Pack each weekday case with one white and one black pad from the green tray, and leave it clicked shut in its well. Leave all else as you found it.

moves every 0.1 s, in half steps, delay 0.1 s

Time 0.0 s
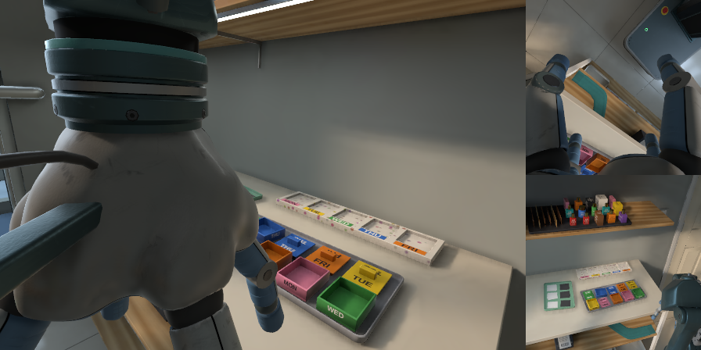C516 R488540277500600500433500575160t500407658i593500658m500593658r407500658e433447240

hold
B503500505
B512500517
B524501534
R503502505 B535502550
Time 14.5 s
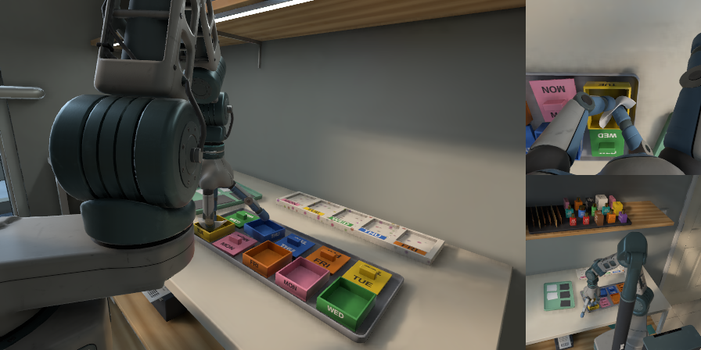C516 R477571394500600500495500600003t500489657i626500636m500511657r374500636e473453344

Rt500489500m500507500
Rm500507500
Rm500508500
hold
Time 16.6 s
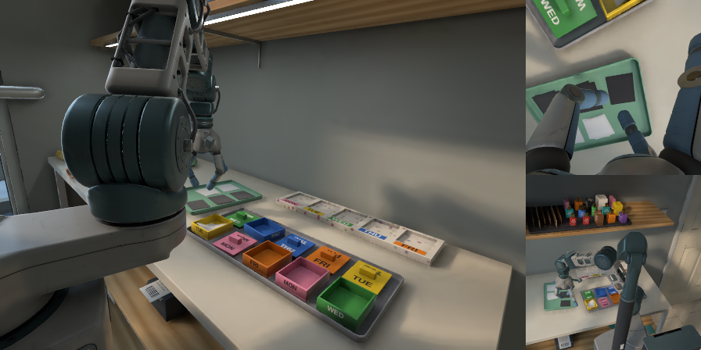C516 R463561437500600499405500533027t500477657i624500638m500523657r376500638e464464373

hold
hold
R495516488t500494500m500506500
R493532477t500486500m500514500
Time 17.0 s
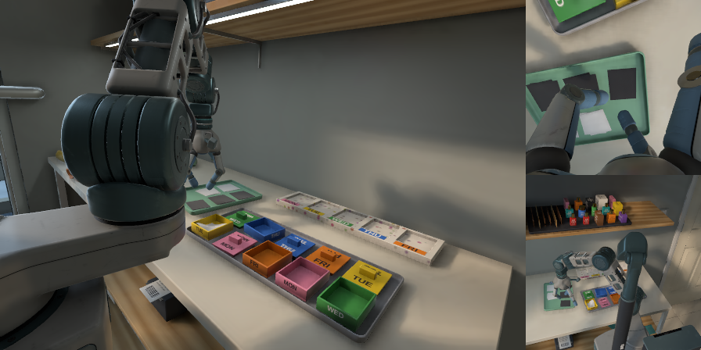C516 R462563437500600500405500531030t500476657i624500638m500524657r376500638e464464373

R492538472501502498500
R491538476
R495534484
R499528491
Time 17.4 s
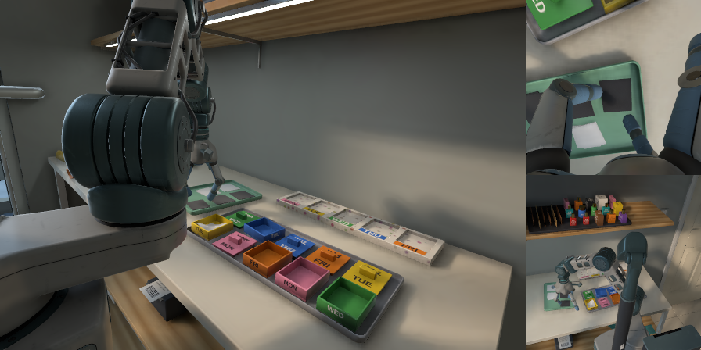C516 R461570433500600500405500532054t500463657i624500638m500536657r376500638e464464373

R501516496
hold
hold
Rt500508500i502500498m500492500r498500498
hold
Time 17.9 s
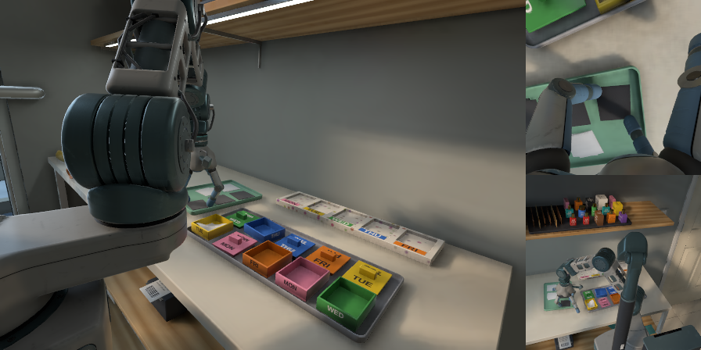C516 R461572432500600501405500532052t500465657i624500638m500536657r376500637e464465373

hold
Rm500495500
Rm500494501
Rm500494501
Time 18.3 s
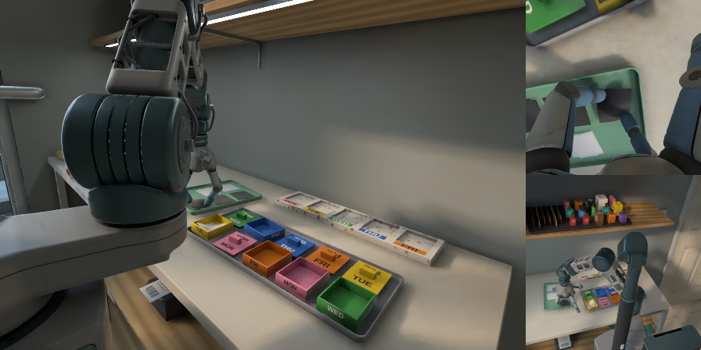C516 R461572432501600500405500532039t500471657i626500636m500529657r374500636e464465373

Rm500495501
Rm500498501
R503506499m500502500
Rm500505500
Rm500507499
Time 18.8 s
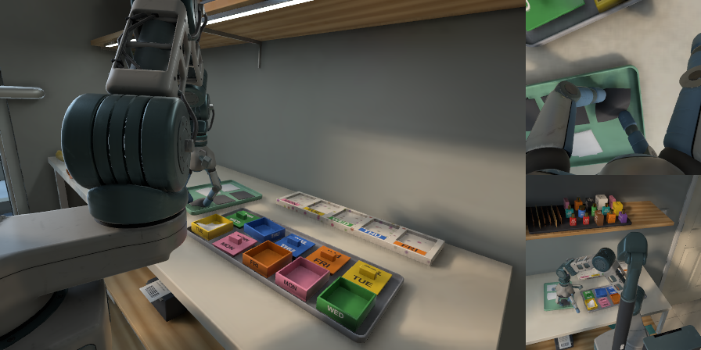C516 R461572432500600501405500532035t500472657i626500636m500526657r374500636e464465373

Rm500507499
Rt500508501m500503500
Rt500510502m500493501
Rt500510502m500493501
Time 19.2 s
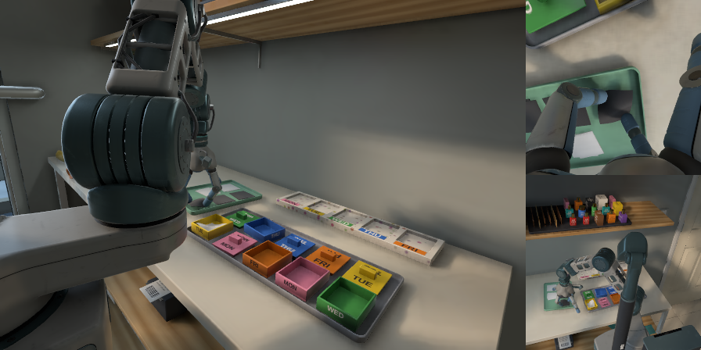C516 R461572432501600500405501532031t500479657i626500636m500529657r374500636e464465373

Rt500513499m500493501
Rm500493501
Rm500493500
Rm500493500
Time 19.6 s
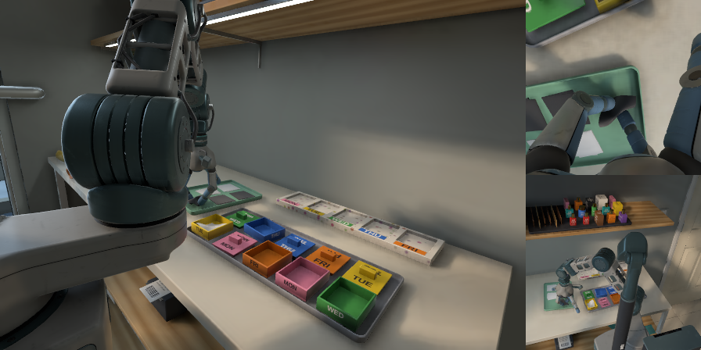C516 R460572432500600501405500531010t500491657i626500636m500520658r374500636e463465373

Rm500493500
Rm500493500
Rm500493500
Rm500493499
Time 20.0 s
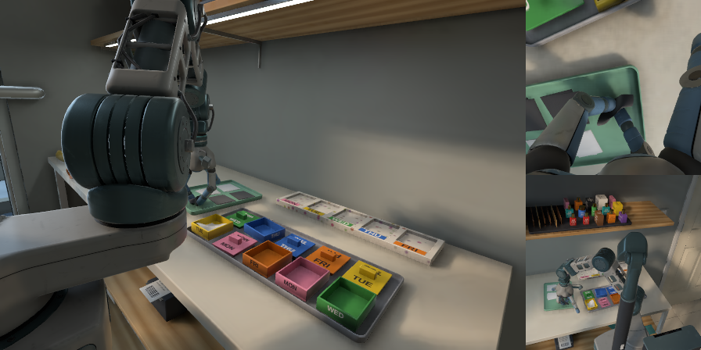C516 R460572432500600501405500532001t500492656i626500636m500512657r374500636e464465373

Rm500493499
Rm500492498
R503500497m500490497
R506474496498510499500m500489495
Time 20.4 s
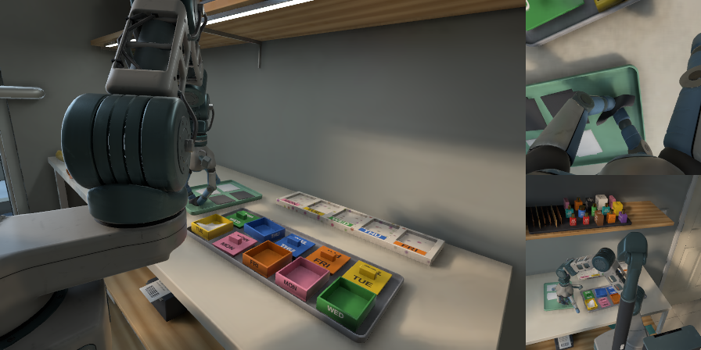C516 R461572432500600500405500532000t500490657i626500636m500509658r374500636e464465373

R505446491500522500500m500488493
R511434472500538500500m500495496
R521442450500554500500m500498497
R527462435500562500500m500499498
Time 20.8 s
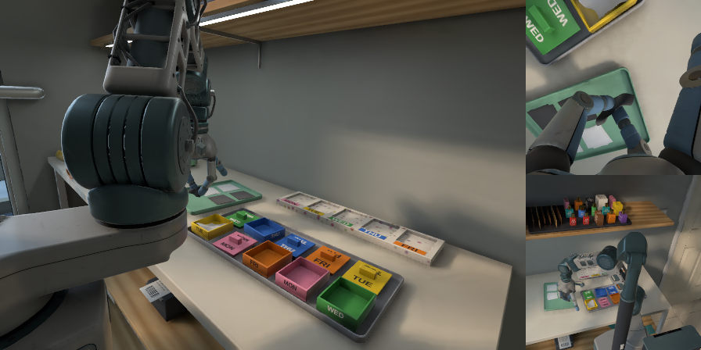C516 R464559425500600501420500560000t500490657i626500636m500509657r374500636e465458364

R530478426500564500500e520476431
R532492422497564501500
R534500421497562501500
R532510422500562500500
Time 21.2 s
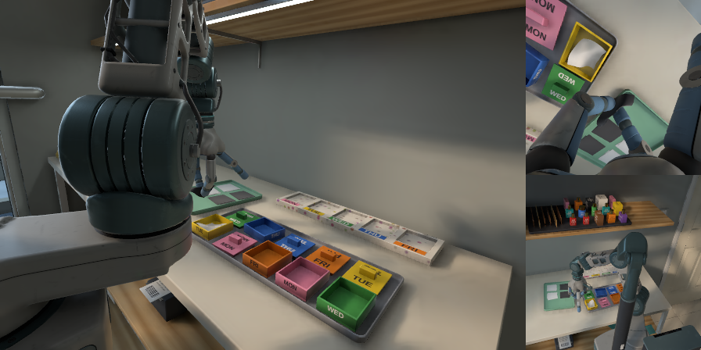C516 R471558408500600501456500590001t500491657i626500636m500510657r374500636e469453349

R531518424500562500500
R529522430499558502500
R523524442497550501500
R513516466498530499500
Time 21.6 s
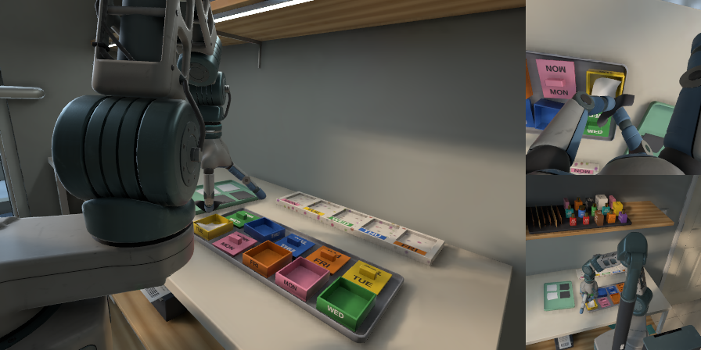C516 R476562396500600501491499600001t500491657i626500636m500510657r374500636e472451340

R506506487
hold
hold
R501516503499498502500
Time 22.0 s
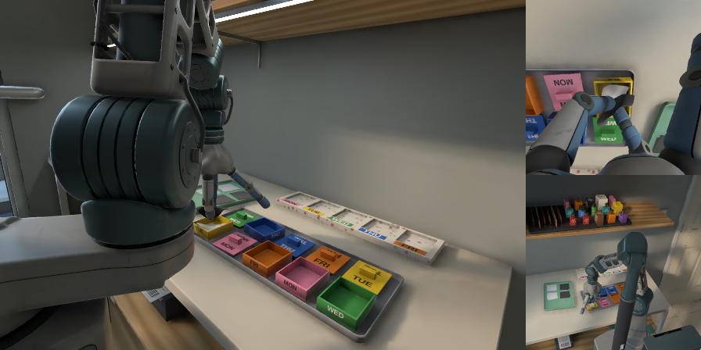C516 R477563394500600500496500600001t500491657i626500636m500510657r374500636e472450339

R503532505499496502500
R503538505
R501532503
R500520500
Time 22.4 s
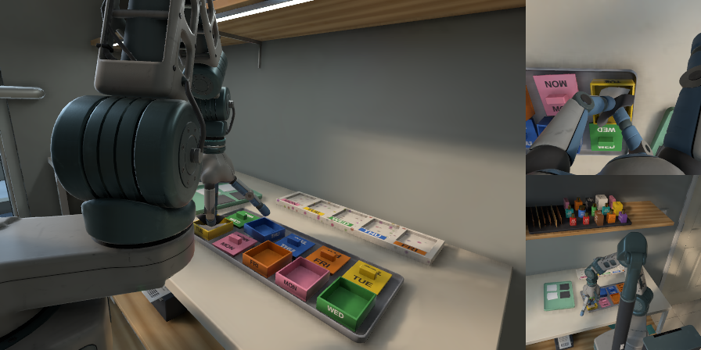C516 R477570395500600500494500600001t500491657i626500636m500510657r374500636e473453345

hold
hold
hold
Rt500487500m500507500
hold
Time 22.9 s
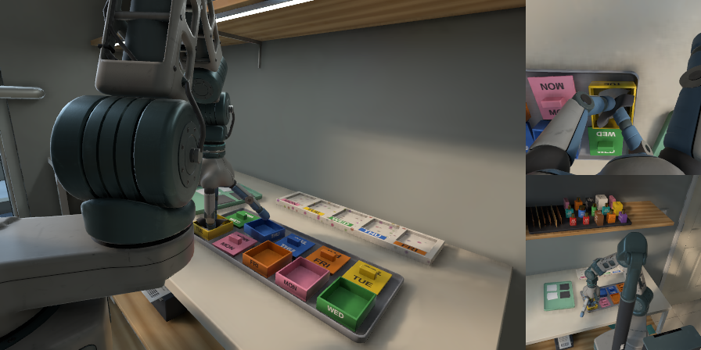C516 R477571395500600500494500600001t500490657i626500636m500510657r374500636e473453345

Rm500507500
Rm500507500
Rm500508500
hold
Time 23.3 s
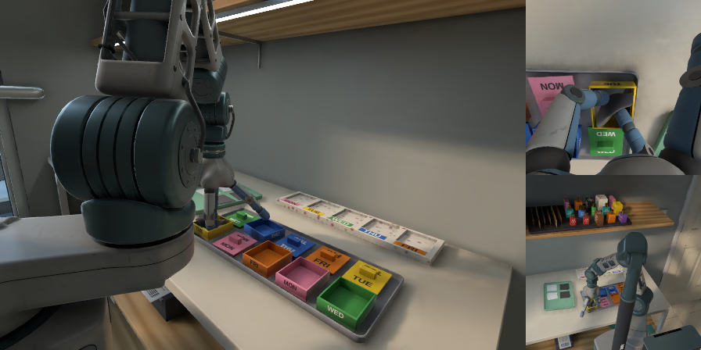C516 R477571395500600500494500600022t500478657i626500636m500519657r374500636e473453345

hold
hold
hold
R500466506500506500500i498500502m500499500r502500502
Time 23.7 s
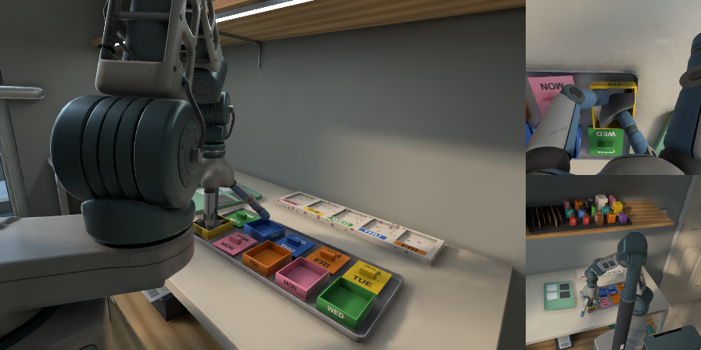C516 R477571395500600500494500600027t500478657i626500636m500524657r374500636e473453345

R497436522500516500500
R490436558500532500500
R484456596500546500500
R480476620500554500500
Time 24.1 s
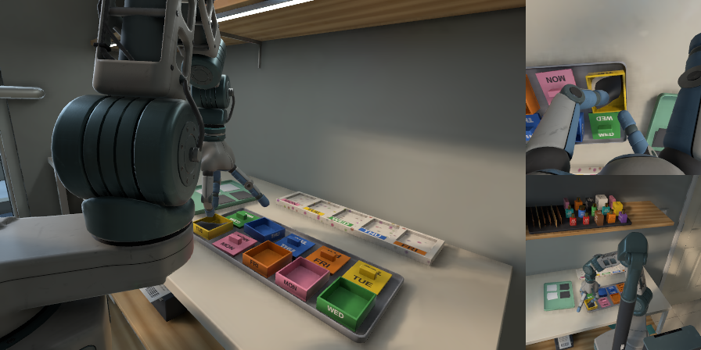C516 R475559406500600500516500599026t500478657i624500638m500523657r376500638e471452347

R481486624500554500500
R481494624500554500500
R478500625500554500500
R479508623501552498500
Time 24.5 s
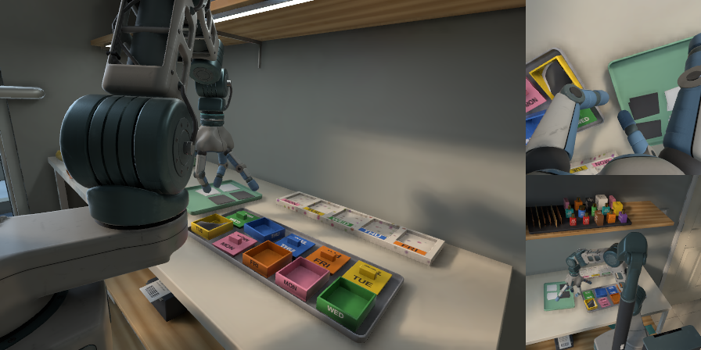C516 R472557429499600499549501587026t500478657i624500638m500523657r376500638e467459369

R481514616503550499500e480556592
R486520596503542499500
R489522572503532499500
R493514542503518499500
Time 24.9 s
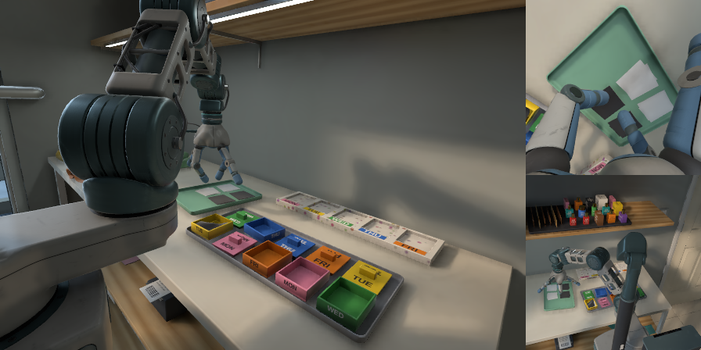C516 R468561453500600499577501564026t500478657i624500638m500523657r376500638e463470386

hold
hold
R501500498502500501500
hold
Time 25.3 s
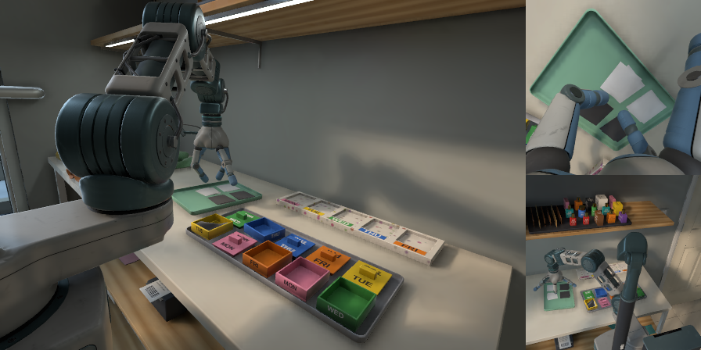C516 R467561455500600500579500562026t500478657i624500638m500523657r376500638e462471387

hold
R493516508t500495500m500504500
R484532518499498502500
R480542523
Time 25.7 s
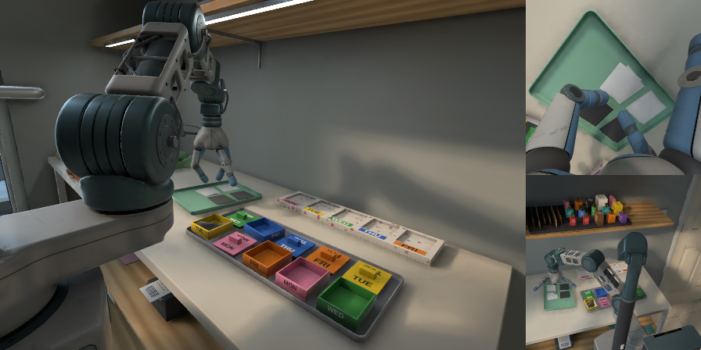C516 R466565457499600500579501562032t500474657i624500638m500525657r376500638e462474390

R485540520
R490534511
R494526504
R500516500
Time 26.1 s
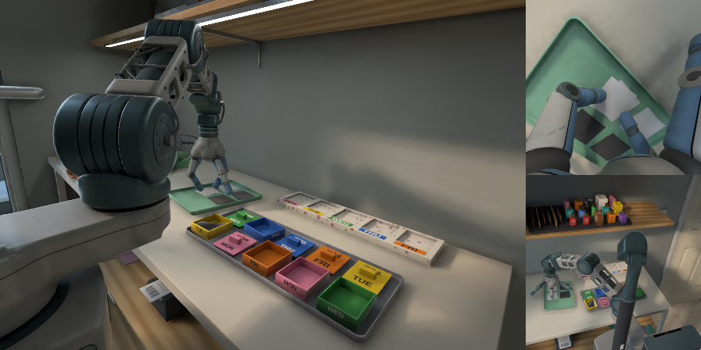C516 R463572460499600499578501562035t500473657i624500638m500527657r376500638e460478394

hold
Rt500501500i499500501m500498500r501500501
Rt500505498i496500504m500493497r504500504
Rt500489501i495500504m500491497r505500504
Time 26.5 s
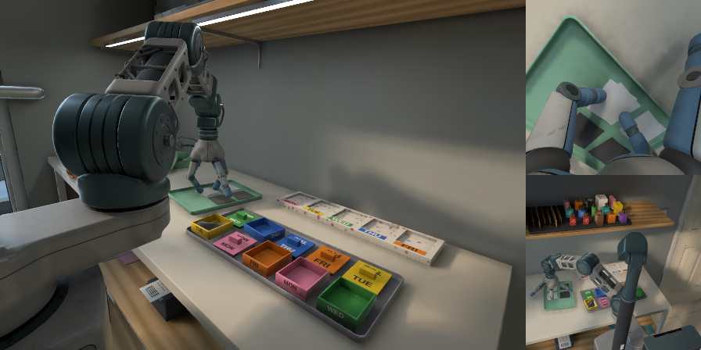C516 R463572460499600500578501562028t500475656i622500640m500522655r378500640e460478394

Rt500481502
Rt500480502
Rt500479501m500498499
hold
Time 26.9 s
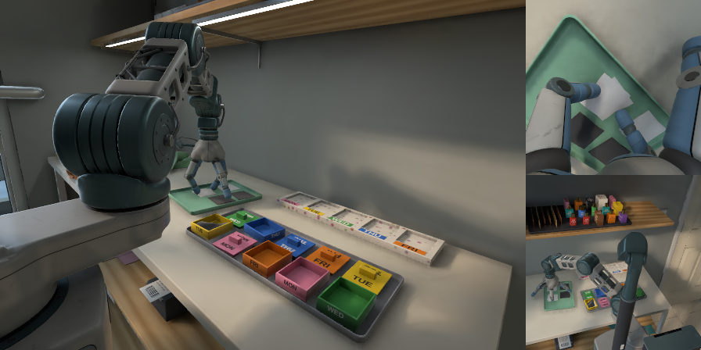C516 R463572460499600500578501562044t500454657i619500642m500517654r381500642e461478394

hold
hold
hold
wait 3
R498504499501500496500
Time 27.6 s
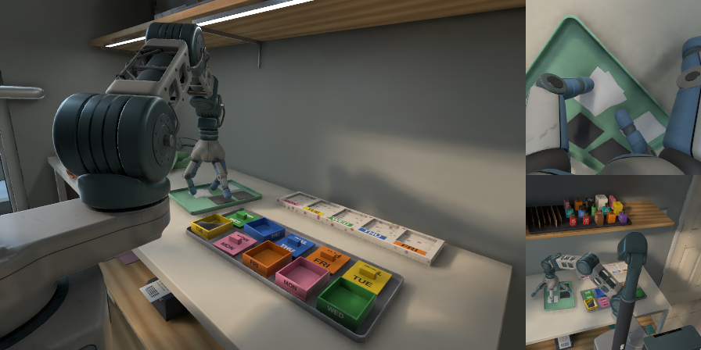C516 R463572460499600500578501562049t500449657i619500642m500517653r381500642e461478394

hold
hold
hold
Rt500476501
hold
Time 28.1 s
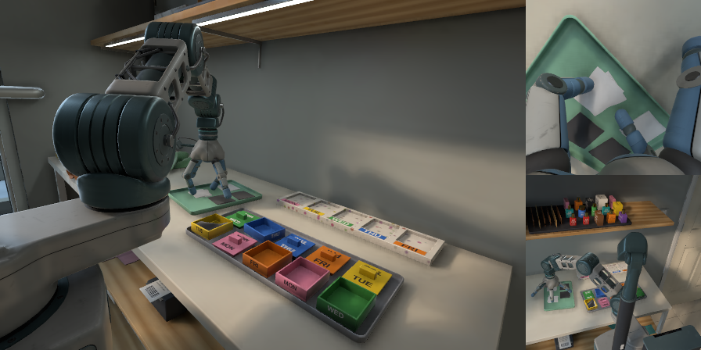C516 R463572460500600500578501562050t500448657i619500642m500517653r381500642e460478394

Rt500478500
Rt500485499
hold
hold
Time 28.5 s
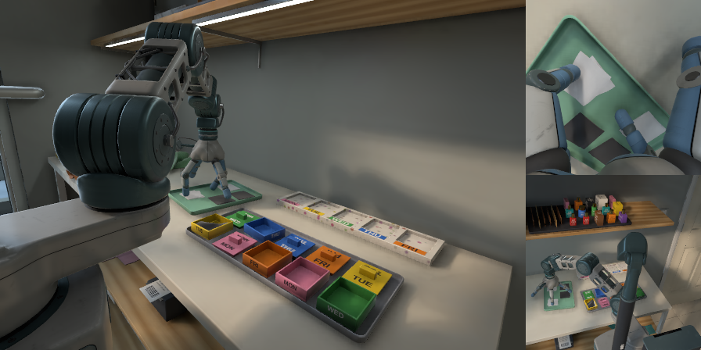C516 R463572460499600500578501562079t500419657i619500642m500517653r381500642e460478394

hold
hold
hold
R497476495503508499500t500513500i505500496m500510504r495500496
R493450489501520498500
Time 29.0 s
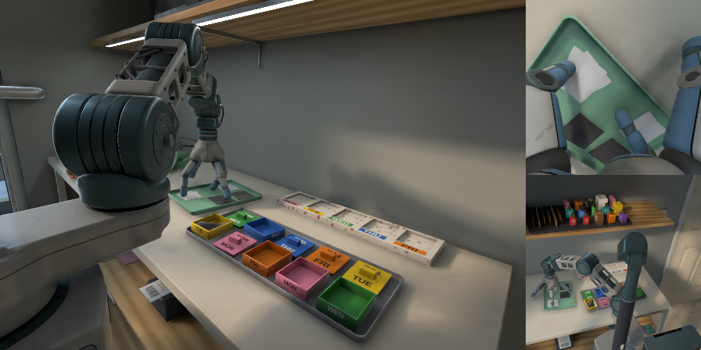C516 R463571459499600500580501561079t500420657i620500641m500518654r380500641e460477393

R482444477501538498500t500512500
R472460464500554500500t500512500
R466476455500562500500t500512500
R464486450500564500500t500512500
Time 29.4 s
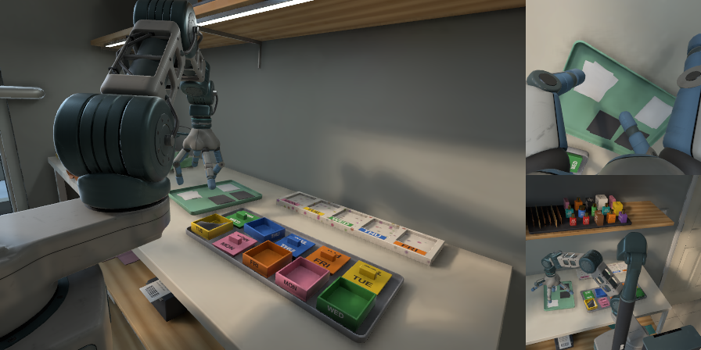C516 R458562453500600501596500529069t500438657i624500638m500526657r376500638e458468386

R462496450498562499500t500512500
R464498455499554502500t500512500
R478500472499534502500t500512500
Rt500512500
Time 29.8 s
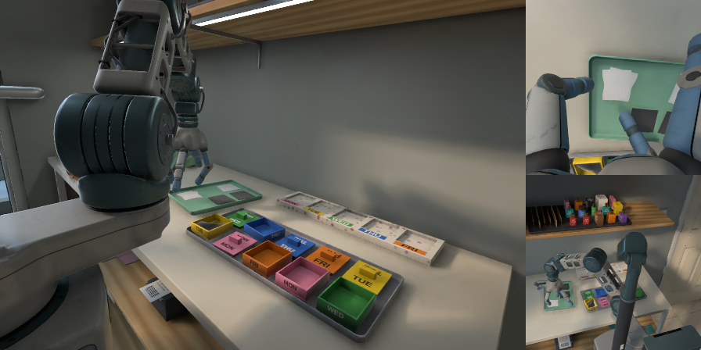C516 R451561444500600501600500492055t500453658i624500638m500526657r376500638e455462380

Rt500512500
Rt500512500
Rt500512500
Rt500503499i500500501m500494498r500500501
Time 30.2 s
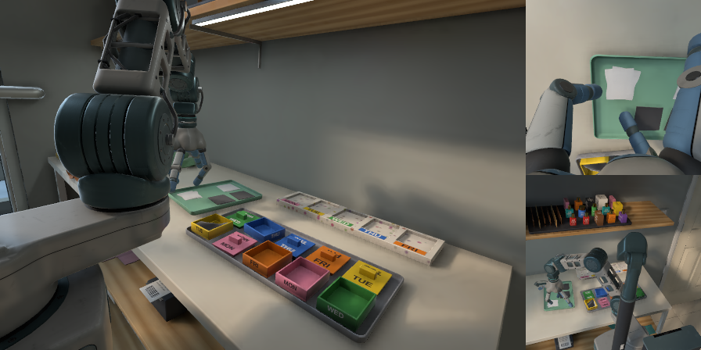C516 R451561444500600500600500491039t500468658i624500638m500526657r376500638e455462380

Rt500510495i496500504m500481492r504500504
R500498500500496500500t500504499i500500501m500496499r500500501
R504498501500480500500t500510497i497500502m500491496r503500502
R508500502500460500500t500498503i502500498m500512505r498500498e511508499
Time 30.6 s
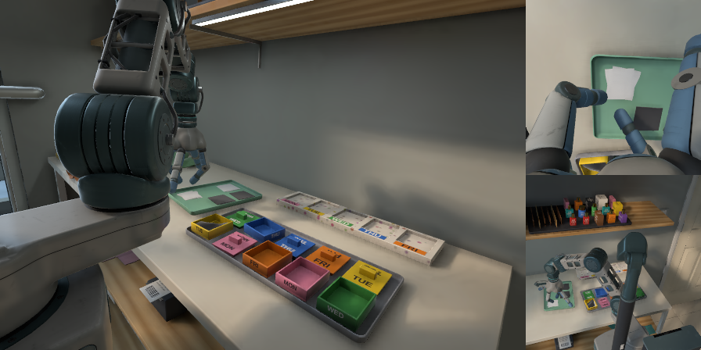C516 R451561444500600500600500497021t500476655i622500640m500516654r378500640e455462380

R510500501500450500500m500511504
R510500501500448500500
R508500502500450500500
R508502501500450500500
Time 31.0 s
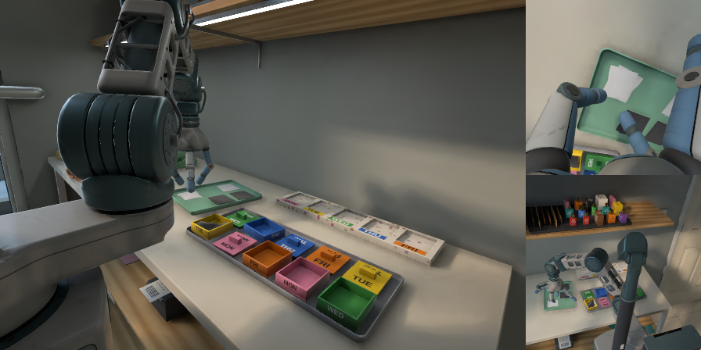C516 R453561444500600500594500534034t500473658i623500639m500526657r377500639e457464380

R510500501500450500500
R510500503500452500500
R504500501500470500500
hold
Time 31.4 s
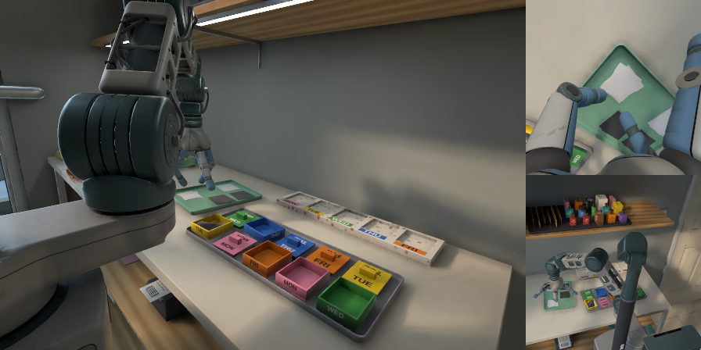C516 R455561445500600500579500561035t500473658i623500639m500527657r376500638e458464380

hold
hold
R492510512m500501500
R484522524
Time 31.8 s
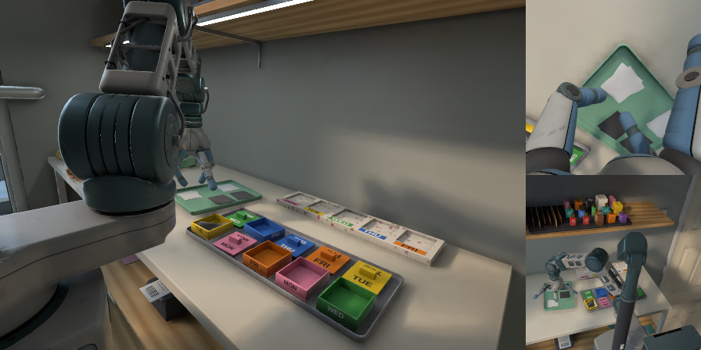C516 R454563446500600500579500562035t500473658i623500639m500527658r376500638e458465381

R477530531
R477530531501500498500
R479530527
R482530522
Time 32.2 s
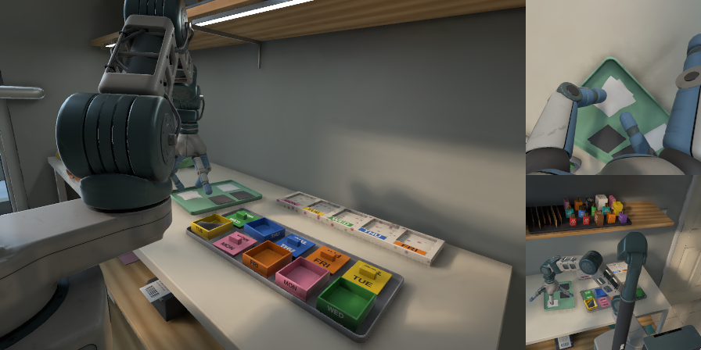C516 R449568452500600500579500562036t500473658i624500638m500528658r376500638e454470388

R492526512
R498520506
R497512501
hold
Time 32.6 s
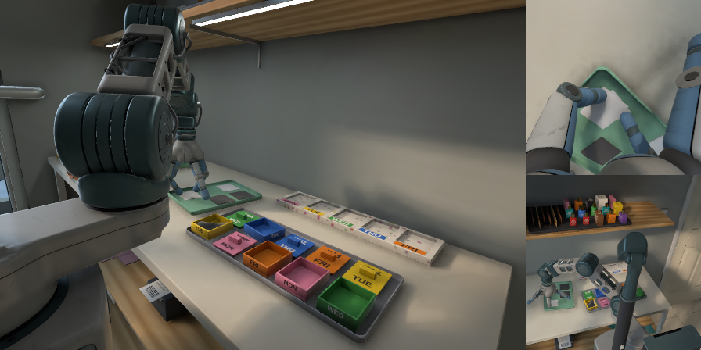C516 R448572453500600500579500562035t500474657i624500638m500528657r376500638e453473390

hold
Rt500498501
Ri501500499m500509500r499500499
hold
Rm500508499
Rm500510500
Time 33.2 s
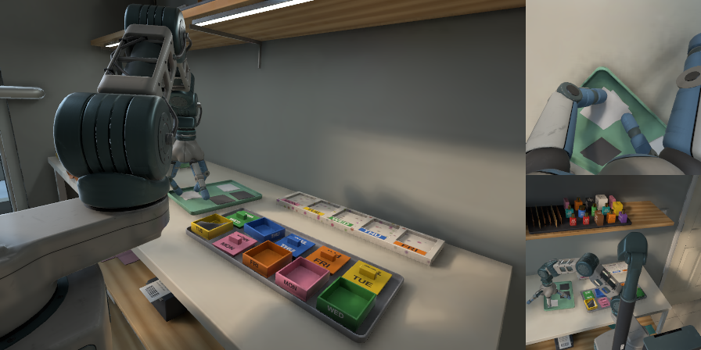C516 R448572453500600500579500562042t500474657i624500638m500535657r376500638e453473390

R500506500m500512501
Rm500513501
Rm500514501
Rm500515501
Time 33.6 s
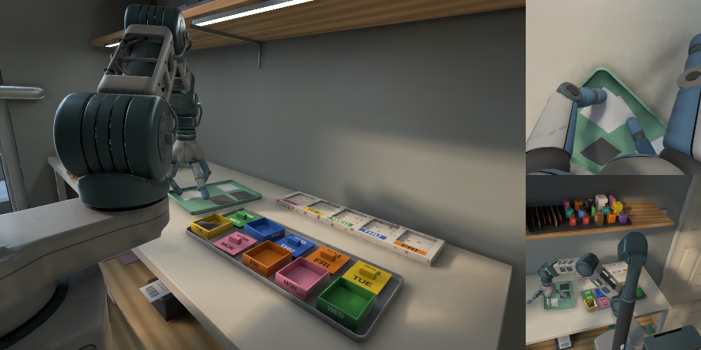C516 R448572453500600500579500562054t500474657i624500638m500547658r376500638e453473390

Rm500516500
Rm500515499
R500506500500502500500m500513499
Rm500500499
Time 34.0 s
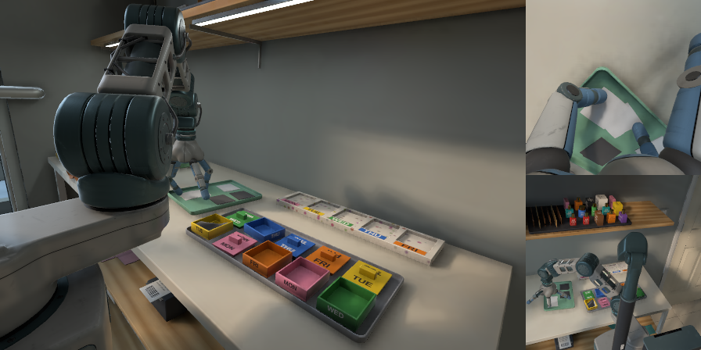C516 R448572453500600500579500561072t500474657i624500638m500564657r376500638e453473390

Rm500493500
Rm500491501
hold
R500506500500500500500m500496500
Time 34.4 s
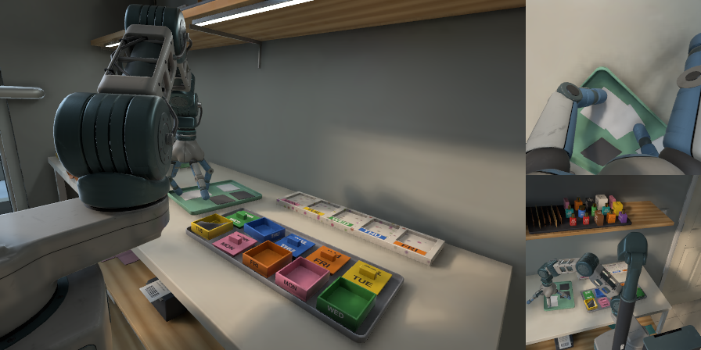C516 R448572453500600500579500561066t500474657i624500638m500558658r376500638e453473390

Rm500497500
Rm500495499
Rm500494499
hold
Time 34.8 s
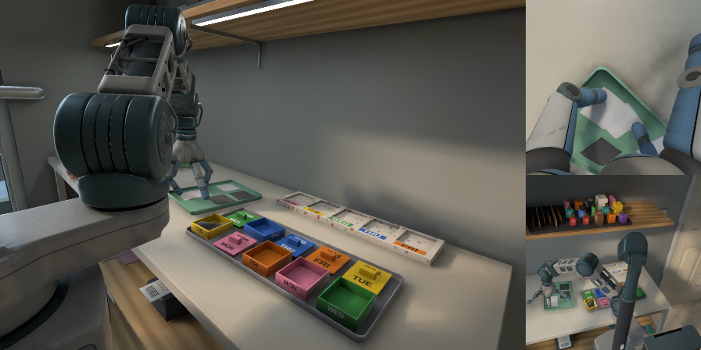C516 R448572453500600500579501561061t500474657i624500638m500554657r376500638e453473390

Rm500500501
Rm500503501
Rm500514501
Rm500518500
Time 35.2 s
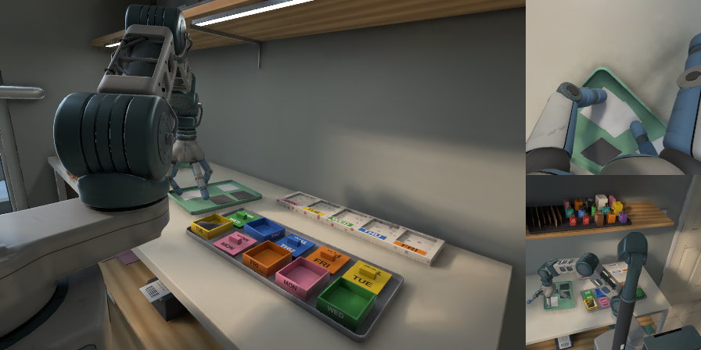C516 R448572453500600500579500561065t500474657i624500638m500558658r376500638e453473390

Rm500518499
Rm500518498
Rm500511499
Rm500505501
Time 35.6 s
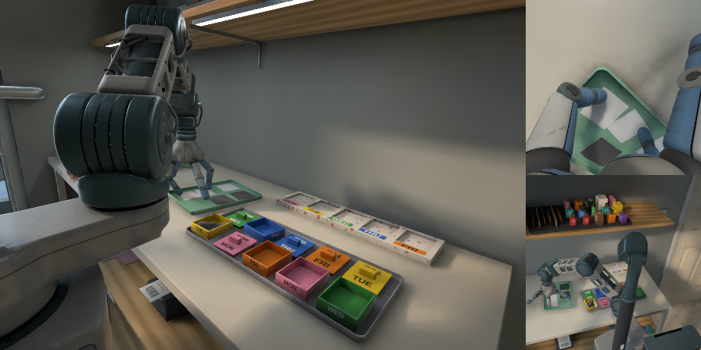C516 R448572453500600500579501561083t500474657i624500638m500576656r376500638e453473390

Rm500502502
Rm500502501
Rm500504501
Rm500505500
Rm500505500
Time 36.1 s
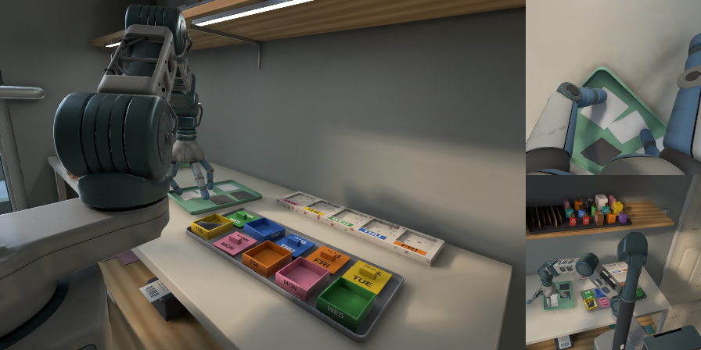C516 R448572453500600500579500561087t500474657i624500638m500580658r376500638e453473390

Rm500506500
hold
hold
hold
